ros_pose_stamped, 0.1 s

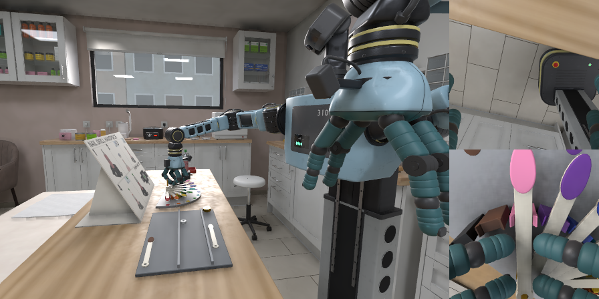R 406 -491 38, 0 0 -100, -41 91 0, 12, tips 19 -14 109, 19 14 109, -19 14 109, -19 -14 109. L 392 349 256, 0 0 -100, 0 -100 0, 112, tips 19 66 131, 19 -66 131, -19 -66 131, -19 66 131. Base. Camera 640 509 336, -42 -90 -13, -91 42 1
right_pose: {position: {x: 0.4061, y: -0.4915, z: 0.0383}, orientation: {x: 0.211, y: -0.978, z: 0.001, w: 0.000}}
right_gripper: {position: 0.0121}
right_thumb: {thumb_x: 0.0186, thumb_y: -0.0141, thumb_z: 0.1087}
right_index: {index_x: 0.0186, index_y: 0.0142, index_z: 0.1092}
right_middle: {middle_x: -0.0186, middle_y: 0.0142, middle_z: 0.1094}
right_ring: {ring_x: -0.0186, ring_y: -0.0140, ring_z: 0.1089}
left_pose: {position: {x: 0.3919, y: 0.3488, z: 0.2565}, orientation: {x: 1.000, y: 0.001, z: -0.001, w: 0.000}}
left_gripper: {position: 0.1117}
left_thumb: {thumb_x: 0.0186, thumb_y: 0.0661, thumb_z: 0.1310}
left_index: {index_x: 0.0186, index_y: -0.0661, index_z: 0.1310}
left_middle: {middle_x: -0.0186, middle_y: -0.0661, middle_z: 0.1310}
left_ring: {ring_x: -0.0186, ring_y: 0.0661, ring_z: 0.1310}
base: {forward: 0.0000, left: 0.0000, turn_left: 0.000}

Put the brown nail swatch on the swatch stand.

right_pose: {position: {x: 0.4070, y: -0.4905, z: 0.0636}, orientation: {x: 0.211, y: -0.978, z: 0.001, w: 0.000}}
right_thumb: {thumb_x: 0.0186, thumb_y: -0.0141, thumb_z: 0.1086}
right_index: {index_x: 0.0186, index_y: 0.0139, index_z: 0.1092}
right_middle: {middle_x: -0.0186, middle_y: 0.0139, middle_z: 0.1094}
right_ring: {ring_x: -0.0186, ring_y: -0.0136, ring_z: 0.1089}
left_pose: {position: {x: 0.3918, y: 0.3488, z: 0.2565}, orientation: {x: 1.000, y: 0.001, z: -0.001, w: 0.001}}
base: {forward: -0.0001, left: -0.0002, turn_left: 0.000}
